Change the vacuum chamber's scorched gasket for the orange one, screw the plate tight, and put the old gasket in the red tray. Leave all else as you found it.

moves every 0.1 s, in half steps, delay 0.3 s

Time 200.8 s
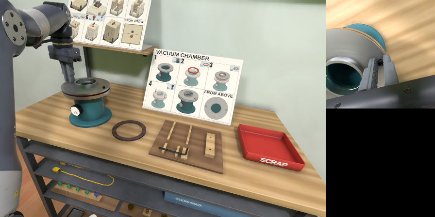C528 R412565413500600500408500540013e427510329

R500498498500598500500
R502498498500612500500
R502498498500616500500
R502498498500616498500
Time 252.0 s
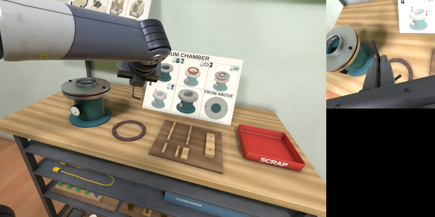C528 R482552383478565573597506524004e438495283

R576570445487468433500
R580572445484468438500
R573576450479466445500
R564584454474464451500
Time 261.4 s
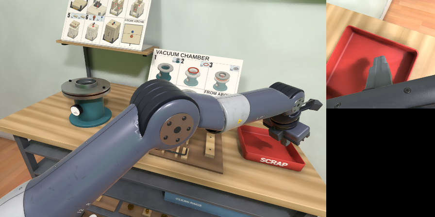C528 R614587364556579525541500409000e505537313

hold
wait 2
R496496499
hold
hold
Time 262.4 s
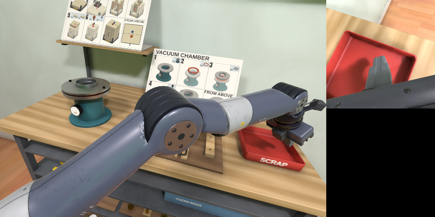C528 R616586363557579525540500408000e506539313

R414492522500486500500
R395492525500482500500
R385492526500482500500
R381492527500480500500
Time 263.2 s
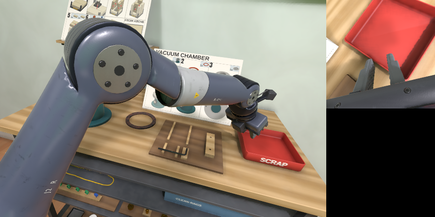C528 R581584372551578536557500418025e484515309

R381502527500480500500
R385506526500480502500
R385506528500480502500
R387508526498480502500
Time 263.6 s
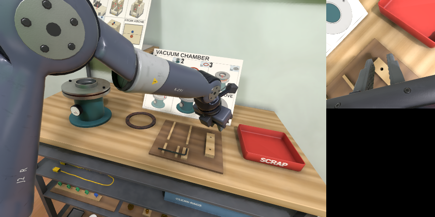C528 R554584379546578543569499428025e468505306

R387510526498480500500
R385512526500480500500
R387512526500482502500
R395512525500484502500
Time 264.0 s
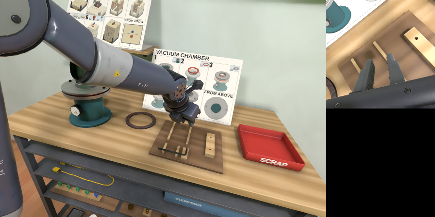C528 R529586385538579549579499439025e456500302

R408510523500484500500
R433506515500488502500
R455504511500492502500
R477502506
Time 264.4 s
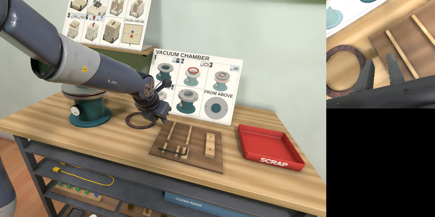C528 R504588391532579553586499450025e447498299

hold
hold
hold
hold
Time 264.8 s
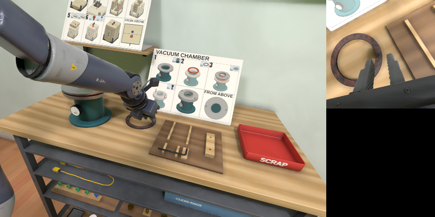C528 R496589393529579555589500454025e445497298

R502500500
hold
R502500500
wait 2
R504508510
R507518519500498500500
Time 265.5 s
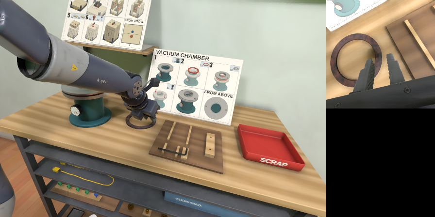C528 R496589393528579555589500454025e445497298

R509524529
R509526533
R509524529
R505522519
R502516512502498500500
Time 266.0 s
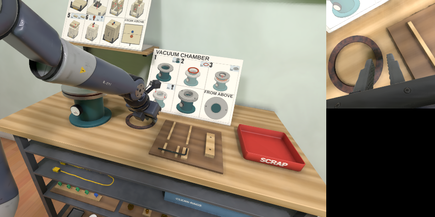C528 R498593397528579555589500455025e447499303

R501512504
R502512500
R500512500
R500508498
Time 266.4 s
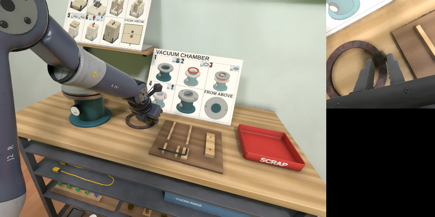C528 R499598402528579555589500455025e450501309

R500502498
hold
hold
R500500500500500500475
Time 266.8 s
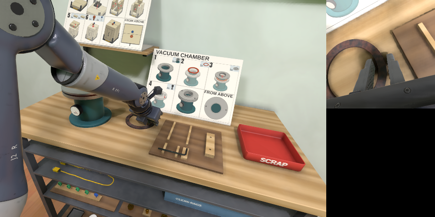C528 R499600402528578556590500456025e451502310

hold
hold
hold
hold
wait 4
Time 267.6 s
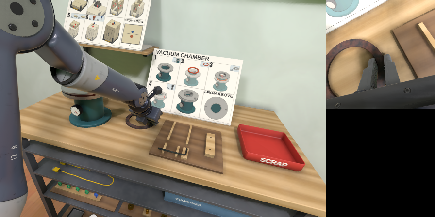C528 R499600402527578556590500456014e451502310

hold
R500482498
R502460498
R502442498
R504438497
R517444493500504500500
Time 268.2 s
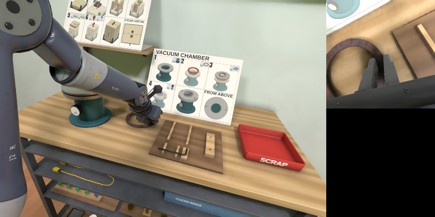C528 R499598402528578556590500456014e451501309

R535456488500506500500
R564476480500510500500
R591492472500516500500
R604502465500518500500
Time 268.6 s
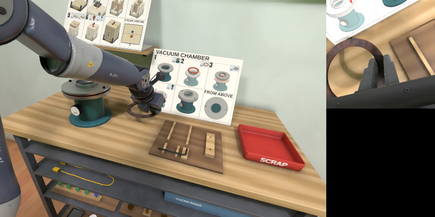C528 R502585401528578555589500454014e448499304

R606502463500518500500
R608502463500520500500
R606504463500520500500
R606502463500520498500
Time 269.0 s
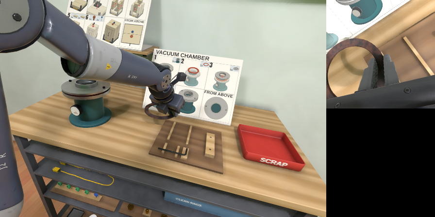C528 R522584394534579551583500444014e453500304

R606502463500518498500
R608502465500518500500
R606502465500520500500
R604502465500520498500
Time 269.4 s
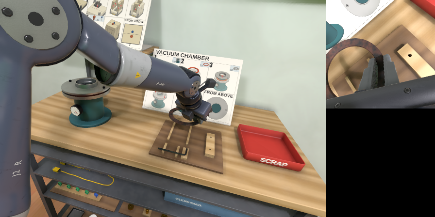C528 R545584386541579546574500433014e463503306

R606502465502518498500
R606502465500518498500
R606502465500520498500
R604502465500520500500
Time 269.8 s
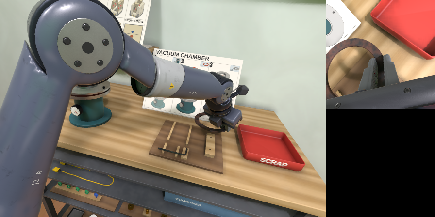C528 R569585378547579539564500423014e475509309

R606502465500520500500
R602502466502518498500
R590500470502516498500
R571500475500514498500
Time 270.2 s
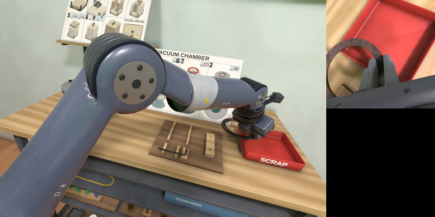C528 R593586370552579532552500414014e488519311

R546500485500510498500
R523498492
hold
R498498498500500500500
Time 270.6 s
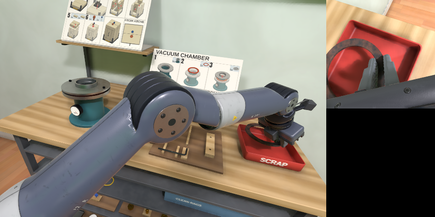C528 R611587364556579526542500409014e501532312

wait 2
R496508501
R494520501
R494532501
R496536499
